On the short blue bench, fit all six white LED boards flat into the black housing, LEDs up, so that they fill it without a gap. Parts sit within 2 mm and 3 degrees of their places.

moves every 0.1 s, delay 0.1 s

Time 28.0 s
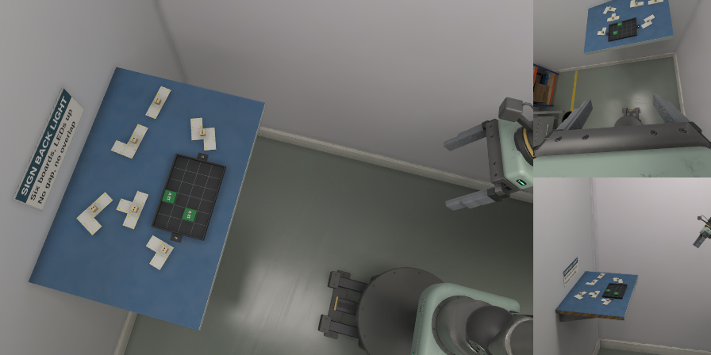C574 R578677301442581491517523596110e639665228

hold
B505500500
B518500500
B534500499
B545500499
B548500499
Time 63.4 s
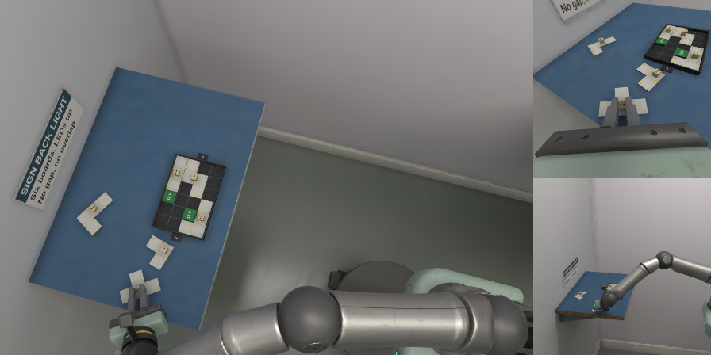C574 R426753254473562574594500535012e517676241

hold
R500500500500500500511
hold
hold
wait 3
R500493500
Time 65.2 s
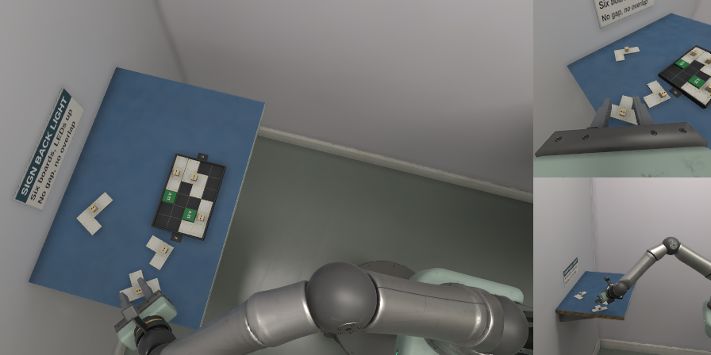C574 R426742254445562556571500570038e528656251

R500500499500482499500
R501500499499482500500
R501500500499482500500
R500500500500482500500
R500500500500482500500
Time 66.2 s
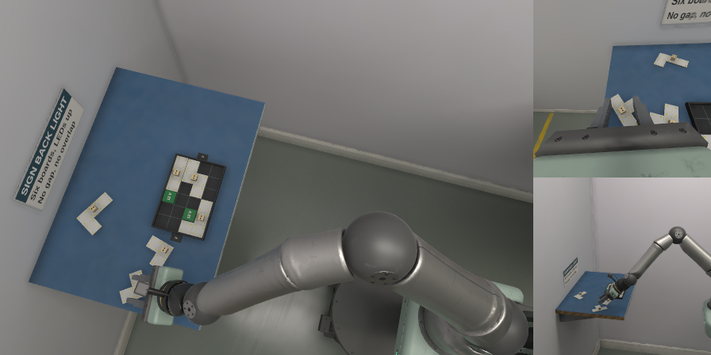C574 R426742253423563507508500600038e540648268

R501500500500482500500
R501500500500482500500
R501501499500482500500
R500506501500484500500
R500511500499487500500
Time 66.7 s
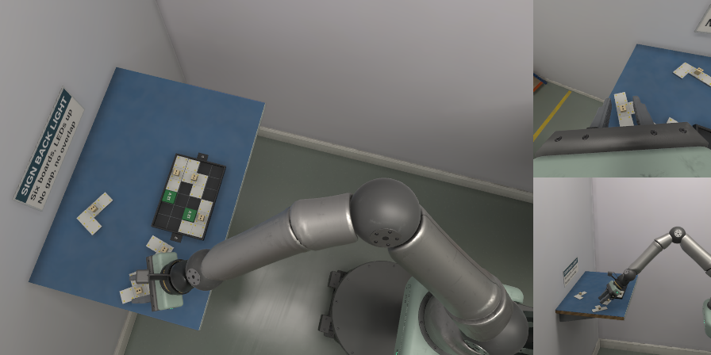C574 R427743253425564481475499597038e542653281

R500513499499491500500
R500511500500495500500
R500506499500497500500
hold
hold
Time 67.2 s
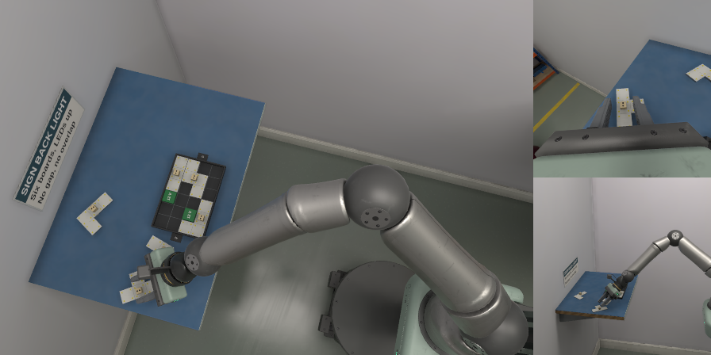C574 R427748253428564473465500594038e542659287

hold
R497507499
R494512498
R495513498
R497509499
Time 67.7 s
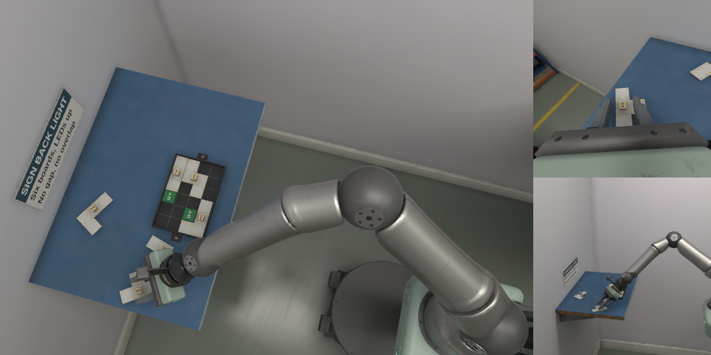C574 R425752252428564473465500594038e539662287

R499505500
hold
hold
R500500500500500500462
hold
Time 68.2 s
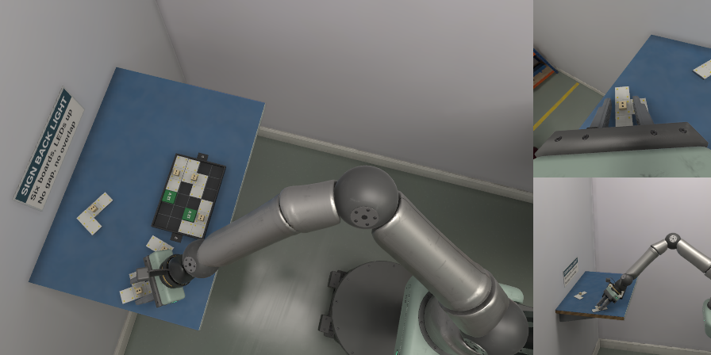C574 R425753252428564473465500594036e539664287

hold
R500500500
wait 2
R500493501
R500485501500501500500
R501479502500504500500
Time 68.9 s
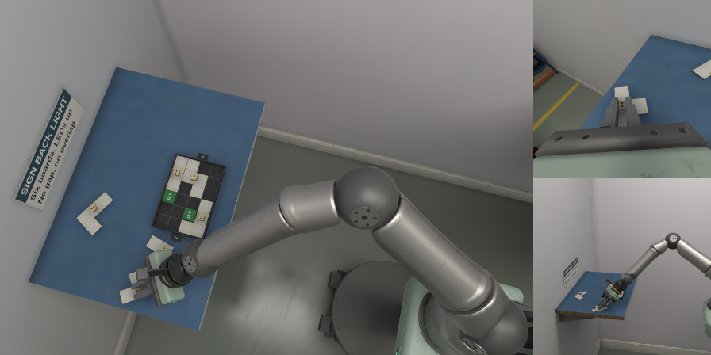C574 R425751252428564473466500594012e540661286

R502477505500506500500
R504480510500510500500
R505487512500514500500
R505493514501516500500
R505498517501518500500
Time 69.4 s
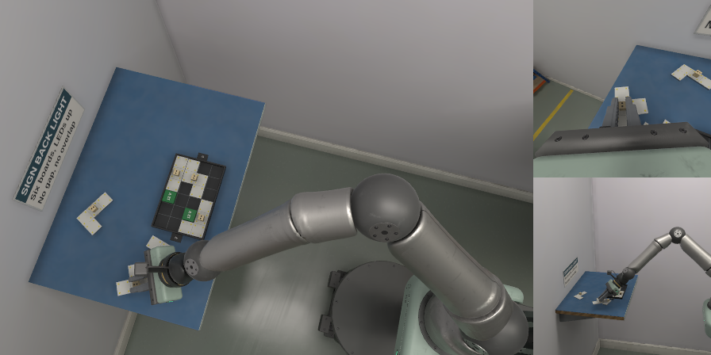C574 R427741257424563487484500599012e544650279

R506500517500518500500
R506501517500518500500
R507500517500519500500
R507500516500519500500
R506500517500519500500
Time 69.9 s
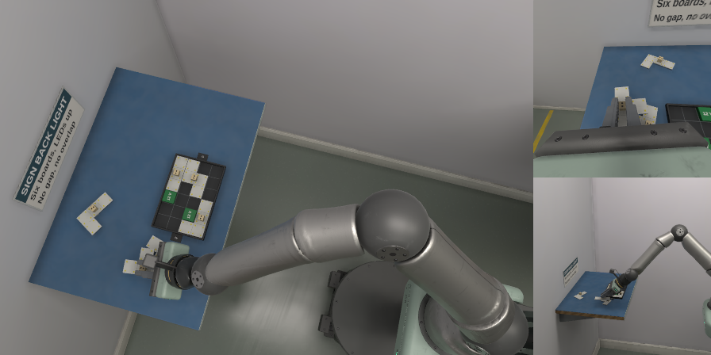C574 R430741266424563514519500598012e543646271

R506500517500519499500
R507500516500518499500
R507500516500518500500
R507500518501519500500
R506500517501519500500
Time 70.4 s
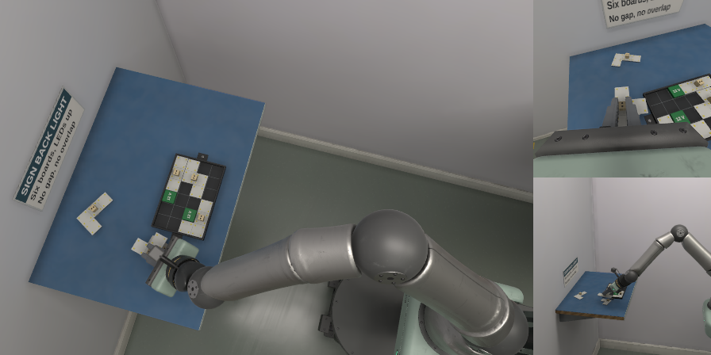C574 R434741276434564540552500585012e540646265

R507500516500518500500
R507500516500518500500
R507500517500519500500
R507500516500519500500
R507500516500518500500
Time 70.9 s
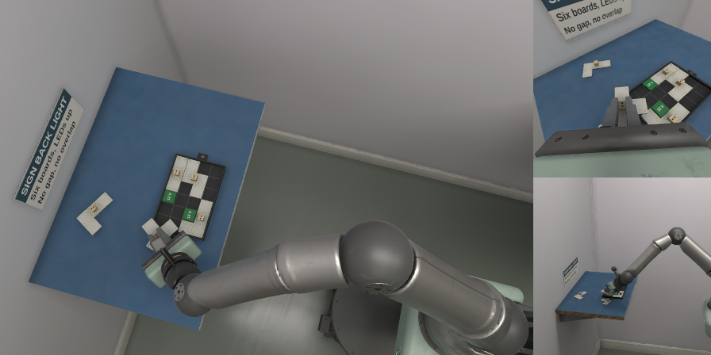C574 R437741285453564561579500561012e536650262

R507500516500518500500
R507500516501519500500
R507500516501519500500
R507500516500518500500
R507500517500518500500
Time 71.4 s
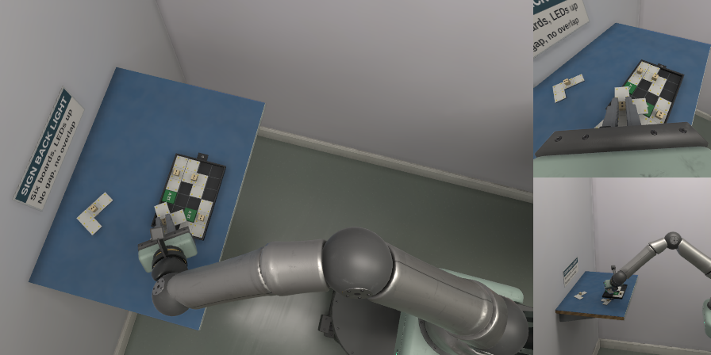C574 R441741294477563574596500529012e530657261

R507500516500519500500
R507500516500519500500
R507499516500518500500
R507500516501518500500
R506502514501516500500
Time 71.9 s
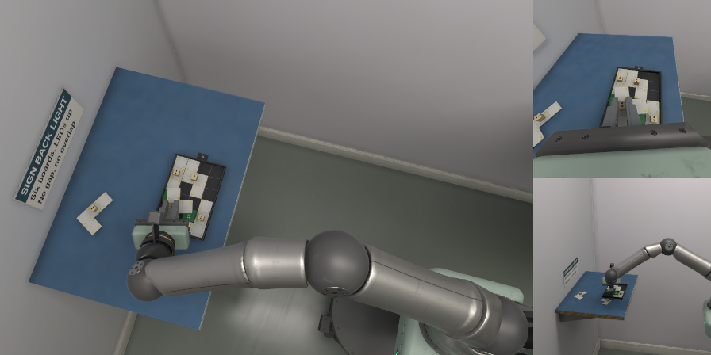C574 R445741304505564577600500494012e524667262

R505504511500513500500
R504506508500509500500
R502509505500505500500
R501512502
R501514500500501500500
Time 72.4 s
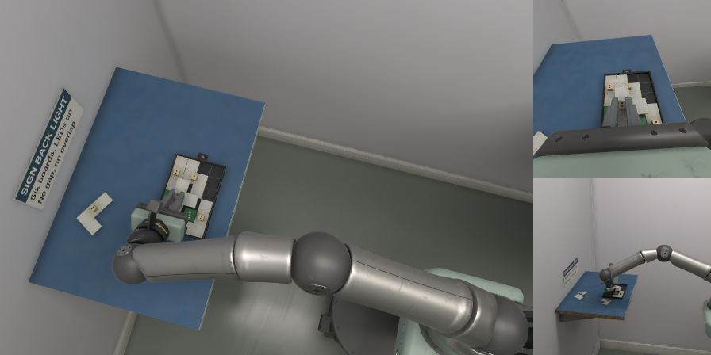C574 R447745308519564575597500475012e521675263

R500511500
R499507500
hold
R500501500
hold
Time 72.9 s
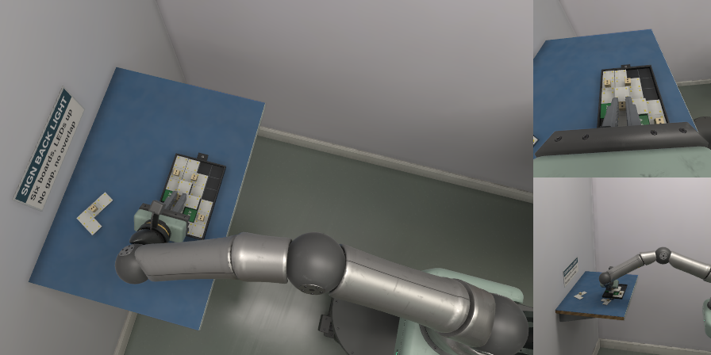C574 R447749308519564575597500475012e520677263

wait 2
R500501500
R500502500
R500503500
R500504500
R500505500
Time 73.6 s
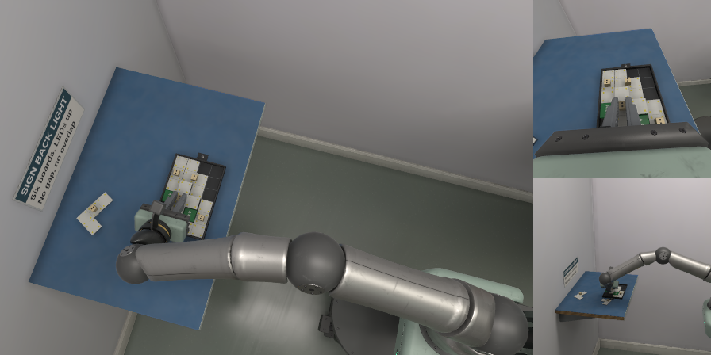C574 R448750308519564575597500475012e519678263

R500505500
R500503500
R501502500
hold
hold
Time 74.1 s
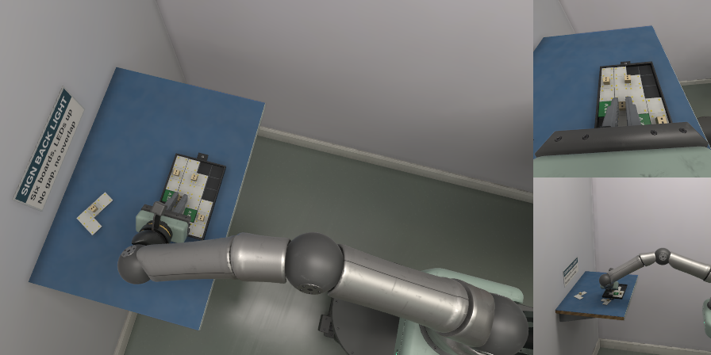C574 R448752308519564575597500475012e519678263

hold
hold
hold
R500500500500500500511
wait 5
R500493500
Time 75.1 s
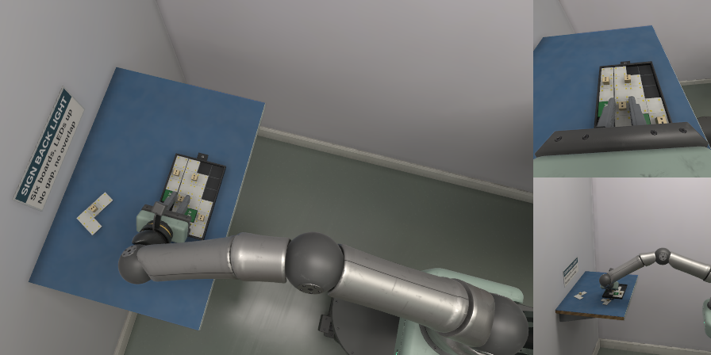C574 R448752308519564575597500475023e519678263

R500486500500499500500
R500483499500497500500
R499484498500494500515
R498485497500490500500
R499488496500487500500
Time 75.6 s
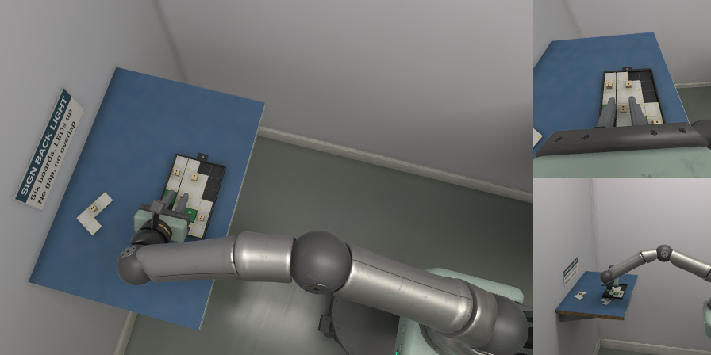C574 R447745308514564576598500482038e523670263

R498494495500484500500
R497498493500482500500
R497500493500482500500
R498500494500482500500
R498500494499481500500
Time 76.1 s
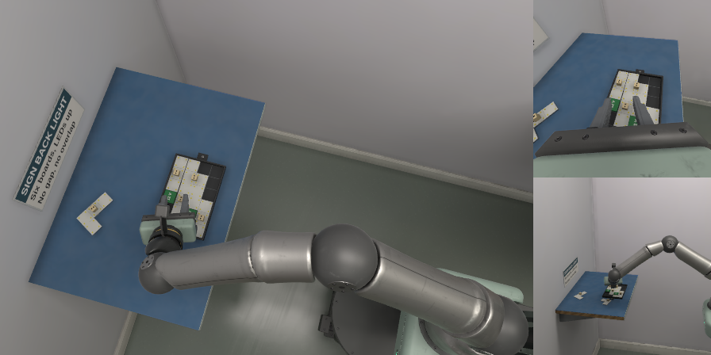C574 R446742305489563577599500514038e531657264

R497500493499481500500
R497500493500482500500
R497500493500482500500
R498500493500481500500
R498500494500481500500
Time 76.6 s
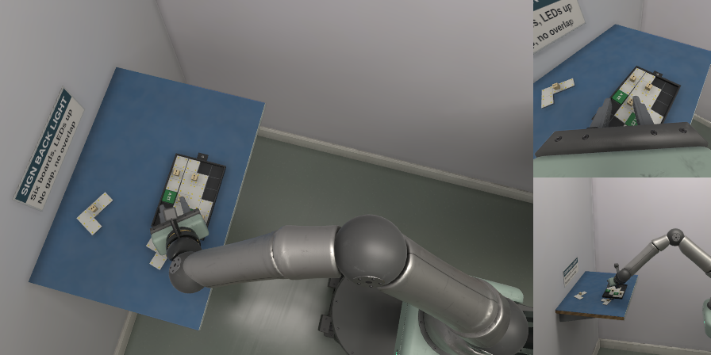C574 R445742301463564568588500548038e539648266

R497500494500482500500
R497500493499482500500e513492509
R498500493499482500500e514493511
R498500493500481500500
R498500493500481500500
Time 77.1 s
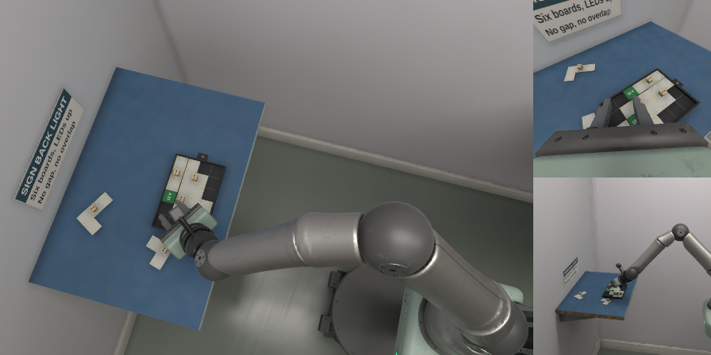C574 R443742297441564550565500576038e546644270

R498500493500482500500
R498500493500482500500
R497500493500481500500
R498500493499481500500
R498500493499481500500
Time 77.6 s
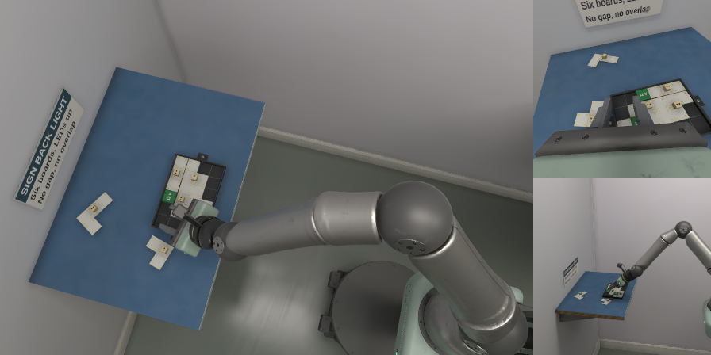C574 R442742293428564526534500594038e552644280

R498500493500482500500
R498500494500482500500
R498499493500481501500
R498500493500481501500
R498500493500482500500
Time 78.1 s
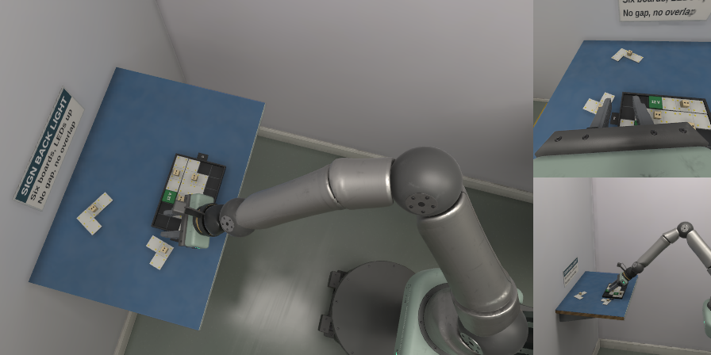C574 R441742289423564499499500600038e558650295

R498500492499481500500
R498500493499481500500
R499500494500482500500
R498500491500481500500
R498501492500481500500
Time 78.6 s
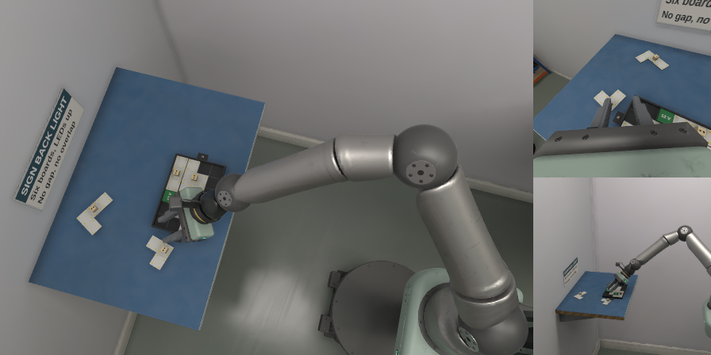C574 R441742285428564472464500593038e560659304

R499500494500482500500
R499500493500482500500
R499500493500482500500
R499500493500481500500
R499499492499481500500
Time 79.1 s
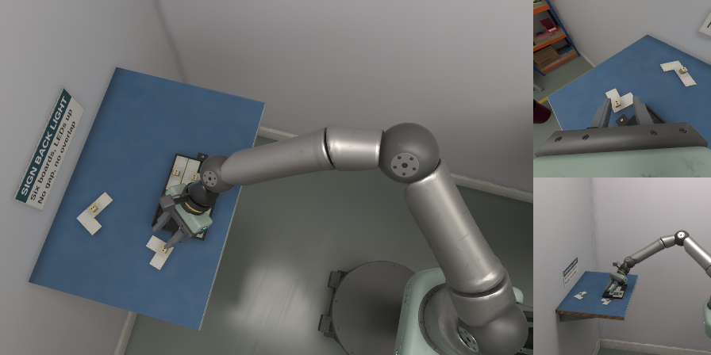C574 R440742281443564449433500575038e555668307

R498501492499482500500e485522501
R499507494500484500500e485523501
R500513495500487500500
R499513497500491500500
R499511498500495500500
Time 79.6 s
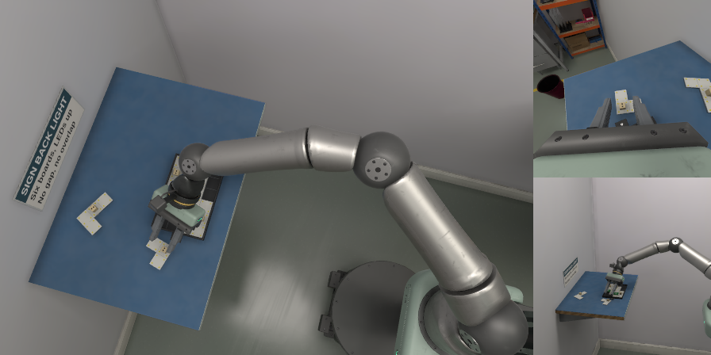C574 R440746277461564434414500551038e547680307

R500506499
hold
hold
hold
hold
R498506497
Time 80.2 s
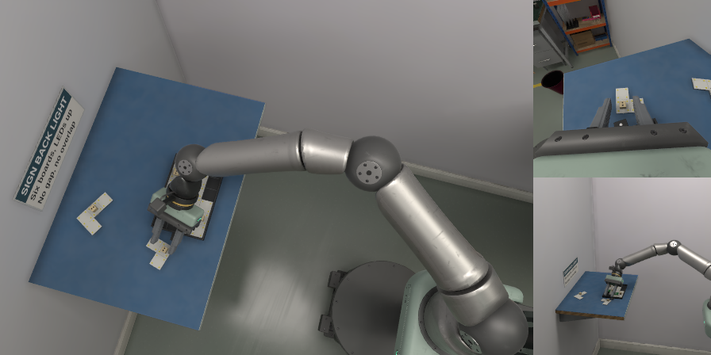C574 R440748277462564433413500549038e547681307

R497512494
R497512495
R499509497
R500506499
R500502500
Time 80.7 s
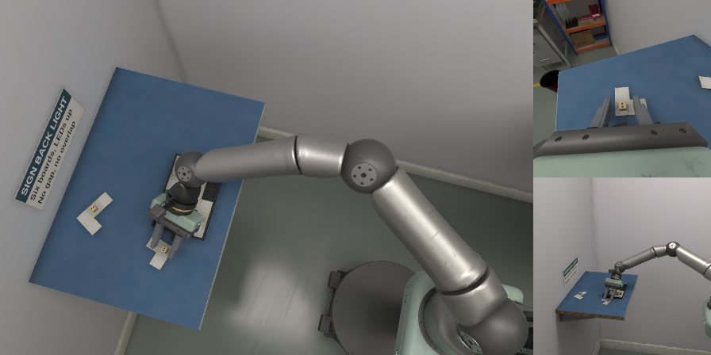C574 R438753275462564433413500549038e545684307

hold
R500500500500500500462
R500500500
hold
hold
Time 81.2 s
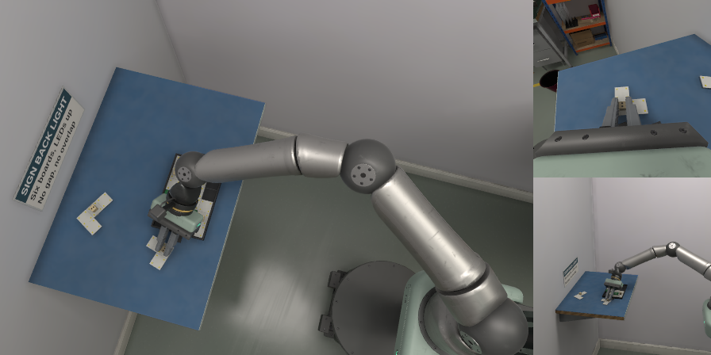C574 R438753275462564433413500549012e545684307

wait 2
R500492500
R500485501
R500480501500503500500
R499478501500506500500
R499481502500510500500
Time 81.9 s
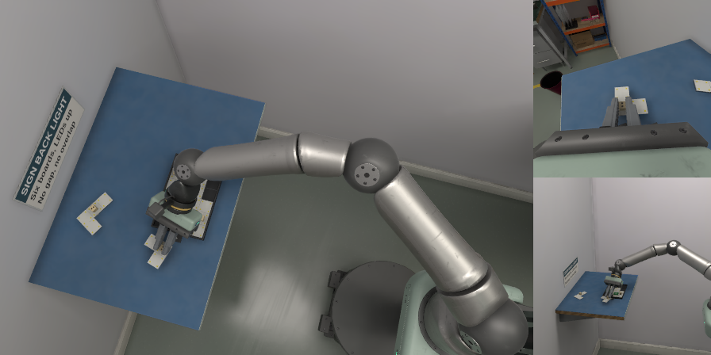C574 R438746275460564434414500552012e547677306

R499486503500513500500
R499493505500516500500e515482502
R499498505500518500500
R499500504500518500500
R499499504500518500500
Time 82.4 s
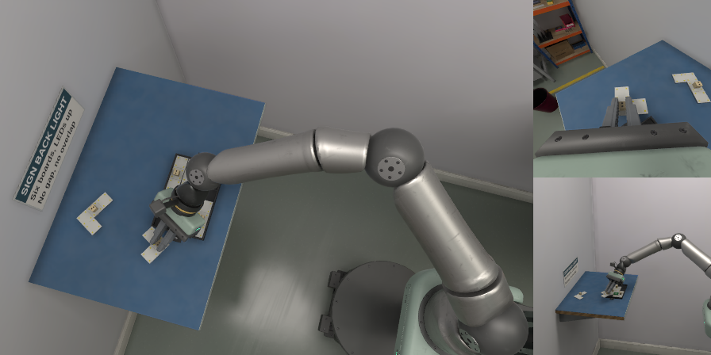C574 R438741277443564448433500574012e555667306

R498500505500519500500
R499500505500519500500
R499500504500518500500
R499500505500518500500
R498500505501518500500
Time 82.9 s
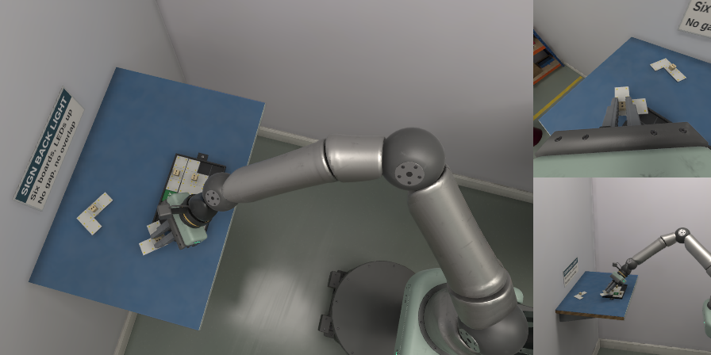C574 R437741280429564471463500593012e557657300

R499500505501518500500
R499500504500519500500
R500500504500519500500
R500500504500518500500
R499500505500518499500
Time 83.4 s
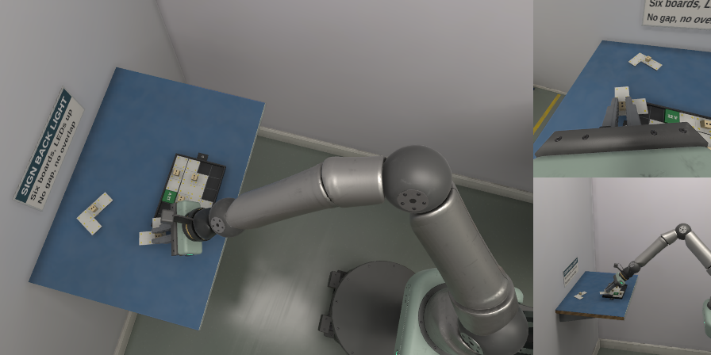C574 R436741283423564498498500600012e553648287

R499500505500518499500
R499500504501519500500e484488458
R500500505501519500500
R499499504500519500500
R500499505500518500500
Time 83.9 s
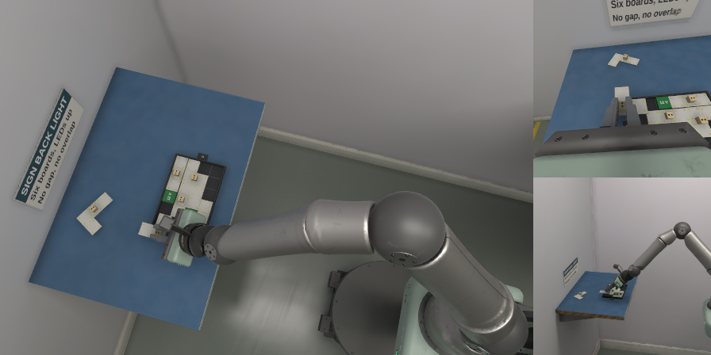C574 R436741285427564525533500594012e545642265

R500500505501518500500
R499501505501519500500
R499501504500519500500
R500500504500518500500
R501500505500518500500
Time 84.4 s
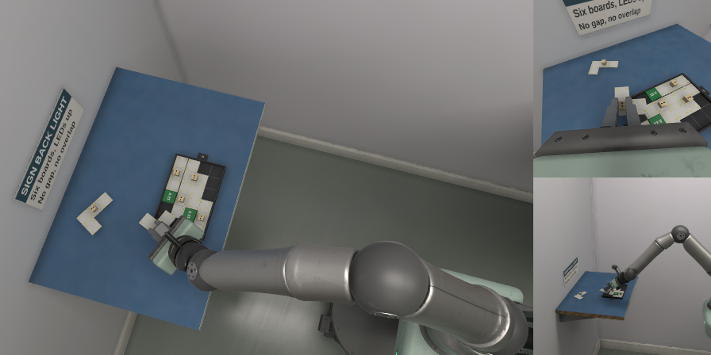C574 R436741288441564549564500577012e538645253

R500501505500519499500
R500500504500519499500
R501500503500518500500
R500500504500518500500
R500501504500518500500
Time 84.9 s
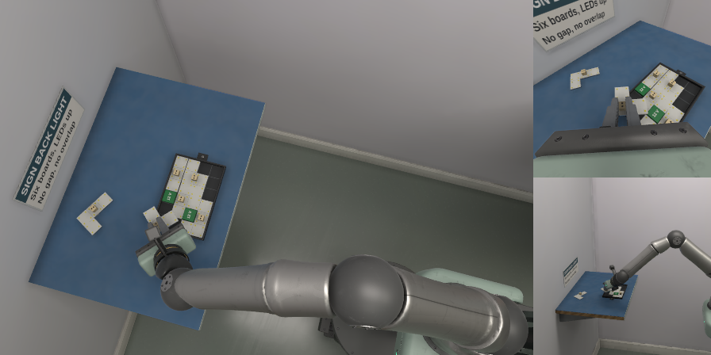C574 R436741291462564567587500550012e531652250

R500501504500518500500
R500499505501519500500
R500499505501519500500
R500500504500518500500
R501500504500518500500
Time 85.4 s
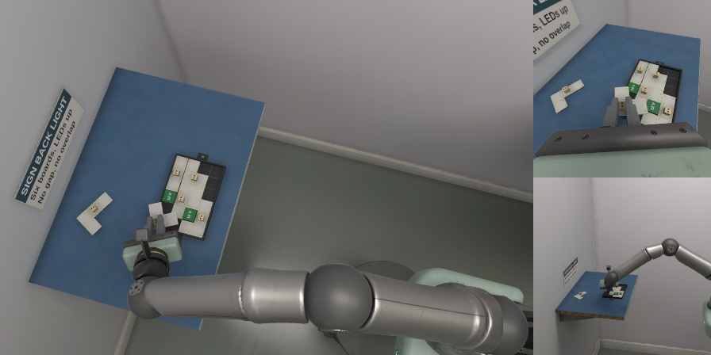C574 R436741293488564576599500516012e523664249

R500500505500518500500
R500500504501518500500
R500501504501516500500
R500503503500513500500
R500507502500509500500
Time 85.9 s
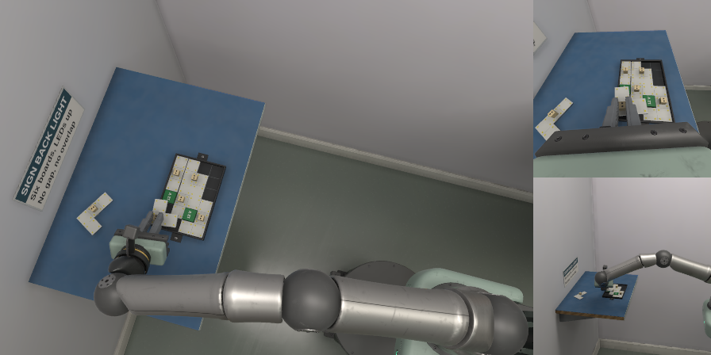C574 R436741295513564576599499483012e515682248

R500509500500505500500
R500505500
R501501501500501500500
hold
hold
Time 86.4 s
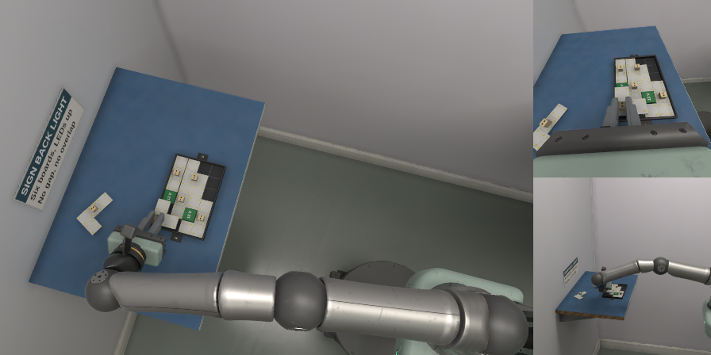C574 R437744295519564574597499476012e514687248

R499507500
R499513500
R500512500
R500507500
R500503500
